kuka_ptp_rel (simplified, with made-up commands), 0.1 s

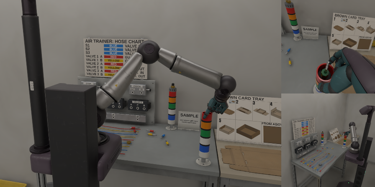R joints 54 45 -31 72 67 77 -67, 374 -477 264, 16 41 -90, 92 -40 -2, 36, tips 15 9 125, 15 76 125, 7 44 69, -10 41 62, -21 40 56. Torso joints 761. Base. Camera -801 -381 641, 95 20 -24, 21 -98 1

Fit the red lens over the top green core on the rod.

PTP_REL {A1 -0.02, A2 -1.33, A3 -0.30, A4 -0.83, A5 -0.82, A6 1.27, A7 1.62}
GRIP(54.0)
SET_thumb({thumb_x -0.1, thumb_y 3.6, thumb_z 0.0})
SET_middle({middle_x 0.0, middle_y 0.0, middle_z 1.0})
